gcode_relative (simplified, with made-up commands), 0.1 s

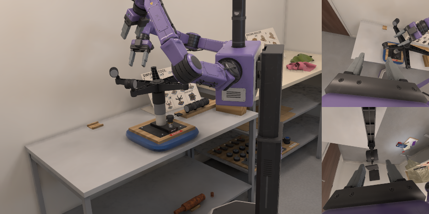R 535 103 1181, 3 60 -80, -100 4 -1, 59. L 448 334 1368, 54 -31 -78, -50 -87 0, 62. Base. Camera -206 1754 1600, 33 -88 -34, -94 -34 -6

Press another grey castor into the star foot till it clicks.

T1 G91 G1 X-4.5 Y-23.3 Z-2.0 A-0.2 B-0.2 C1.6 S59.3
